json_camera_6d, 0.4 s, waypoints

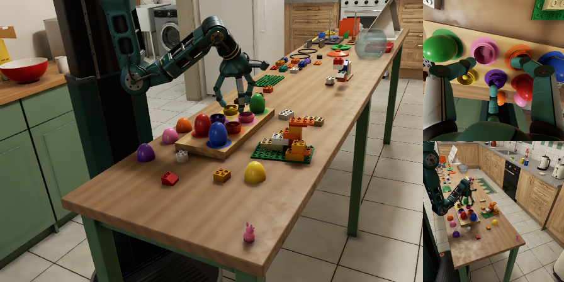R 80 -119 1193, 8 90 42, -76 33 -55, 72, tips 0 -45 153, 38 22 153, -38 22 153. Base. Camera 487, -8 -91 -41
{"arm": {"position": [0.080, -0.119, 1.193], "rotation": [0.640, 0.279, -0.716, -0.765, 0.328, -0.555], "gripper": 0.072, "thumb": [0.000, -0.045, 0.153], "index": [0.038, 0.022, 0.153], "middle": [-0.038, 0.022, 0.153]}, "base": [0.000, 0.000, 0.000]}

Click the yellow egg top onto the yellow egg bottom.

{"arm": {"position": [0.103, -0.063, 1.058], "rotation": [0.235, 0.386, -0.892, -0.969, 0.165, -0.184], "gripper": 0.077, "thumb": [0.000, -0.046, 0.153], "index": [0.040, 0.023, 0.153], "middle": [-0.040, 0.023, 0.153]}, "base": [0.000, 0.000, 0.001]}
